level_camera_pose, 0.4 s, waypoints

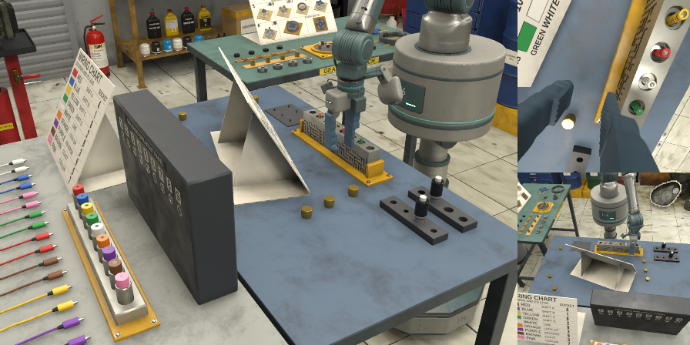R 214 631 1247, 1 100 2, 88 -2 48, 40. Base. Camera 726, -1 50 87, 100 2 0
R554658562501600502588498548040 B500500500

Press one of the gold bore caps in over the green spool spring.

R558668538501600501588499548040
